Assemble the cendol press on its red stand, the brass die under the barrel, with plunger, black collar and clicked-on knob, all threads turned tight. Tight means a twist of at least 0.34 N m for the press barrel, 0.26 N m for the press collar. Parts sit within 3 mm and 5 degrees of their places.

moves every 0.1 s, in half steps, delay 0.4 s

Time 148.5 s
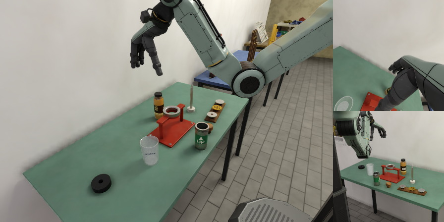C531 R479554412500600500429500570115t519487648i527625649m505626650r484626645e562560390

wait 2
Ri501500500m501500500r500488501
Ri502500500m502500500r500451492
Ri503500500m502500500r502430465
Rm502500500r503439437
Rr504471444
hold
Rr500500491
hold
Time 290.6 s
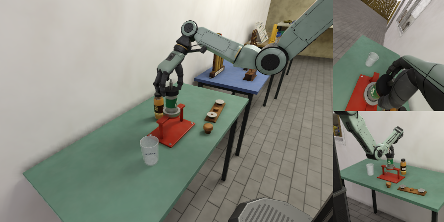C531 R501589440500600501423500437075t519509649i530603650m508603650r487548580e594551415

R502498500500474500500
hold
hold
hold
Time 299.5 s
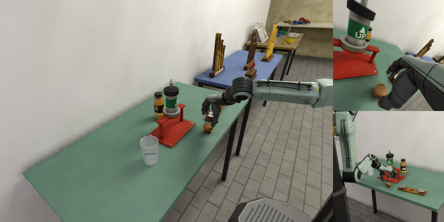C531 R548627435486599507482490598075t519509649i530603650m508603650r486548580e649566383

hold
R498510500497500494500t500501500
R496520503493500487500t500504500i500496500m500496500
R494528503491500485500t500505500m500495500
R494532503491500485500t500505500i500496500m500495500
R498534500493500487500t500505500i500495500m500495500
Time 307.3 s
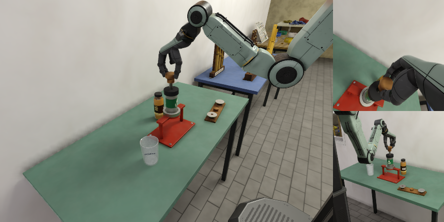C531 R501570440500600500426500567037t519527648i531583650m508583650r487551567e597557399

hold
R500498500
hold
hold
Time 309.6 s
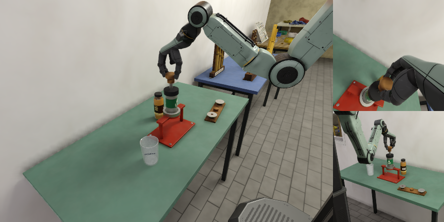C531 R502571440500600500426500567039t519525648i531584650m508584650r487551567e598557399

R500502500i500507500m500509500r500499506
Rt500497500i500504500m500505500r500499508
Rm500501500r500499507
Rt500501500i500499500r500499506
Rr500499504
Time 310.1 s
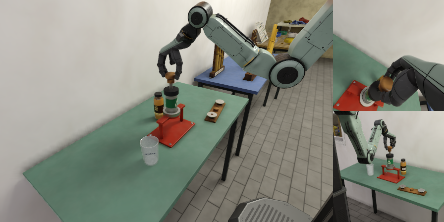C531 R502572440500600500426500567049t519521648i531590650m508589650r487550569e598557399

hold
hold
R502476500500498502500t500496500i500504500m500504500
R506452499501498506500t500493500i500508500m500507500
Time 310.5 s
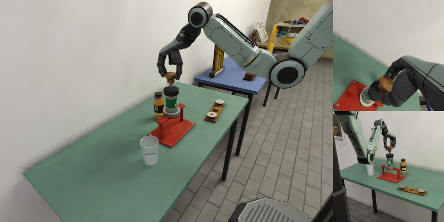C531 R502572440500600500426500567053t519520648i531592650m508592650r487549578e598557399

R519436494505500517500t500490500i500511500m500510500
R536432487510502529500t500489500i500511500m500511500
R553438479512500532500
R559448476512500530500
R549466480509500523500
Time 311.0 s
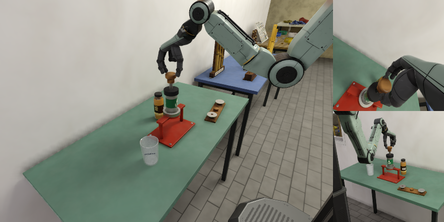C531 R502566440498600501425498566059t519517648i531595650m508596650r487549579e597557399

R534484485505500513500
R517496493503500506500
R506500497
R502500500500500500500
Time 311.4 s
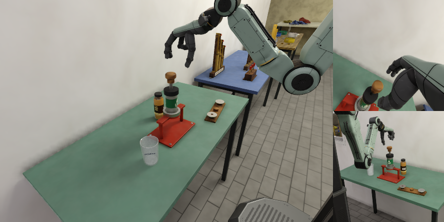C531 R511553437476597510429476566080t519507648i531606650m508606650r487549579e611562394

R502500500
hold
hold
hold
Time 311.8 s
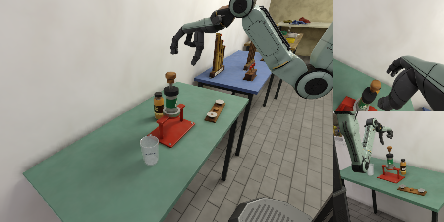C531 R516550435469594512430469565081t519506648i531606650m508606650r487549579e618564392

hold
hold
hold
hold
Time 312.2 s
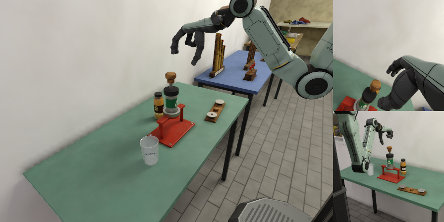C531 R516550435469594512431469565081t519506648i531606650m508606650r487549579e618564392

hold
hold
hold
hold
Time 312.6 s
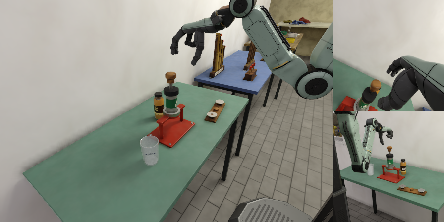C531 R516550435469594512430469565081t519506648i531606650m508606650r487549579e618564392

hold
hold
hold
hold
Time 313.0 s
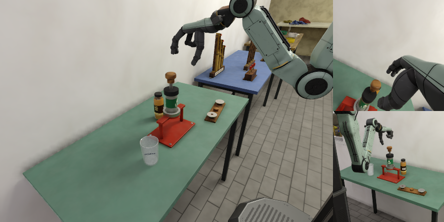C531 R516550435469594512430469565081t519506648i531606650m508606650r487549579e618564392

done
